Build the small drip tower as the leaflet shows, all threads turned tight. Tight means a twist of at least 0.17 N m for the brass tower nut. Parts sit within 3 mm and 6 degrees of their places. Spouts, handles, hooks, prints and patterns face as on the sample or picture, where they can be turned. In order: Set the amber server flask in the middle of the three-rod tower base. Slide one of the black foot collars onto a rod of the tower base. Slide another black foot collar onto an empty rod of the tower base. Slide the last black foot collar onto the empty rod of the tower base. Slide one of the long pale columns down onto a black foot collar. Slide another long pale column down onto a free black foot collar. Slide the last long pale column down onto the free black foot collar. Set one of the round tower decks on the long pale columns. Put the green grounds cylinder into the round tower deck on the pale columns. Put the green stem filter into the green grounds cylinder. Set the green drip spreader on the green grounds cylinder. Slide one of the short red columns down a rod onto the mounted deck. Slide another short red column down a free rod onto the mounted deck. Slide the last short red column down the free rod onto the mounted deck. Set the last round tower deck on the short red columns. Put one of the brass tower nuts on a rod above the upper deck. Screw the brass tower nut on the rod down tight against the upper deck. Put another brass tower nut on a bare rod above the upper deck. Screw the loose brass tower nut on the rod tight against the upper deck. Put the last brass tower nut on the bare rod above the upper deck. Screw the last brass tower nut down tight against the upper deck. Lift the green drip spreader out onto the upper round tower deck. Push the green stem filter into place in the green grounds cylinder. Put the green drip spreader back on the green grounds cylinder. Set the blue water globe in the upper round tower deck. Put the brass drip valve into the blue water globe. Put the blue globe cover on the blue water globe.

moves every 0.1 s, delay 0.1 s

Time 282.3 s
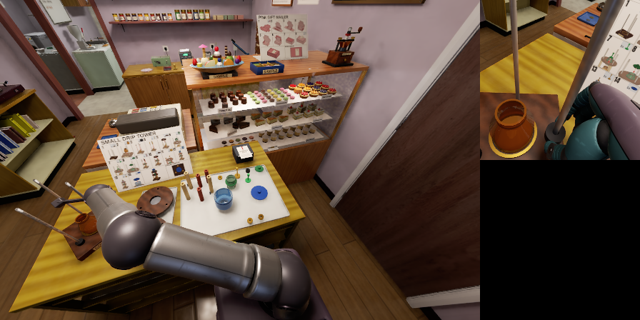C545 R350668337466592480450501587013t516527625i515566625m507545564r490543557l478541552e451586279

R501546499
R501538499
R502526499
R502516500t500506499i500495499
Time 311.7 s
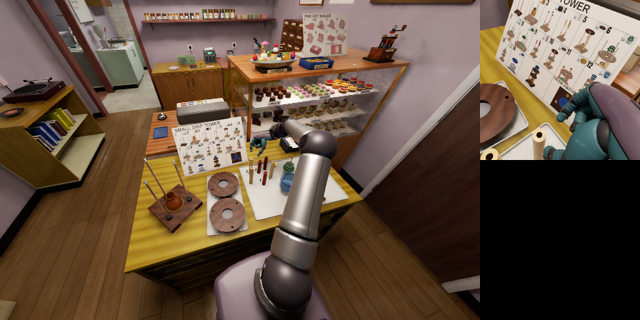C545 R524652419467588467430500571022t515521624i515572625m506544574r490540566l478539559e558575337

hold
hold
R498503497
R496508495
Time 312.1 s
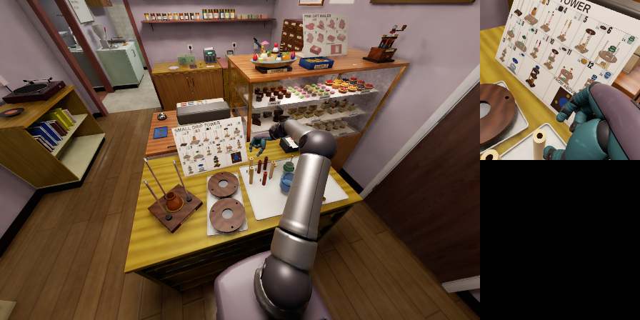C545 R524652419467588467430500571022t515521624i515572625m506544574r490540566l478539559e558575337

R493515492
R492519491
R492520491
R493519492
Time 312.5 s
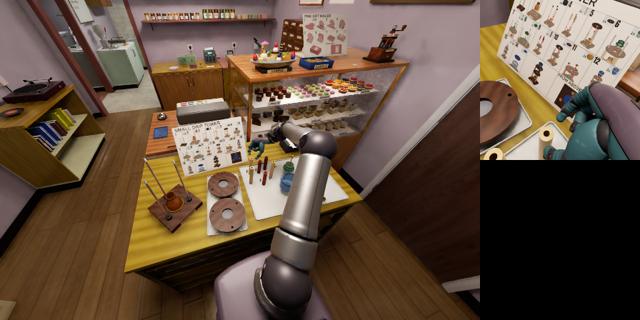C545 R521658417467588467430500571022t515521624i515572625m506544574r490540566l478539559e558576337

R494515493
R496511495
hold
R499502498
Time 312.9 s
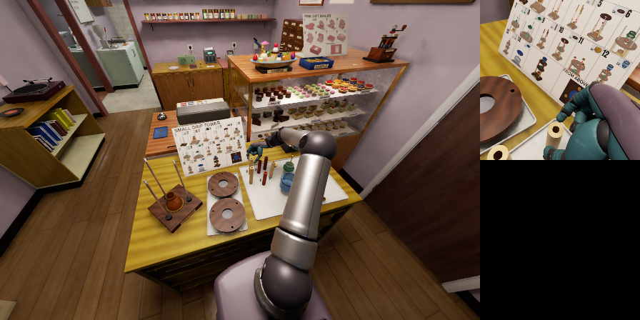C545 R520663415467588467430500571022t515521624i515572625m506544574r490540566l478539559e559576338

hold
Rt500505500i500496500
hold
Rt500505500i500495500
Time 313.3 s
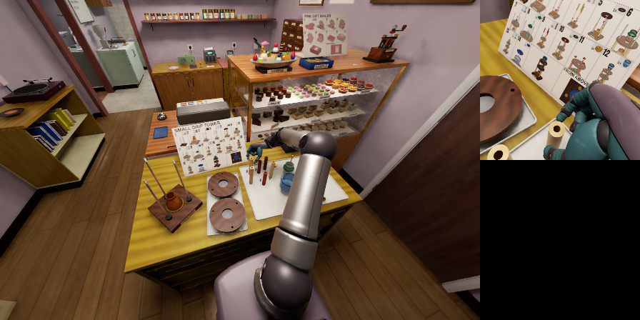C545 R519663415467588467430500571017t515525624i515570625m506544574r490540566l478539559e559576338

Rt500504500i500495500
Rt500504500i500495500
Rt500504500i500495500
Rt500504500i500495500
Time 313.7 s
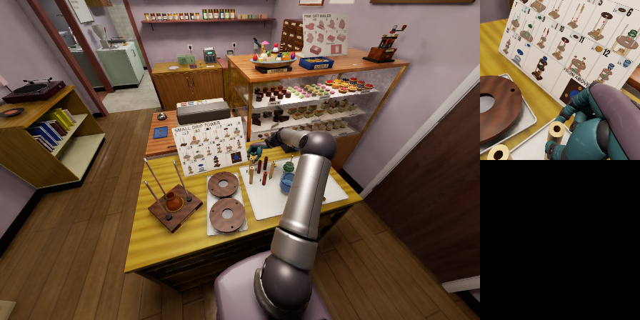C545 R519663415467588467430500571011t515529624i515565625m506544574r490540566l478539559e559576338

Rt500504500i500495500
Rt500503499i500496499
Rt501510497i502490497m500500497r500500497l501500498
Rt501516494i502484494
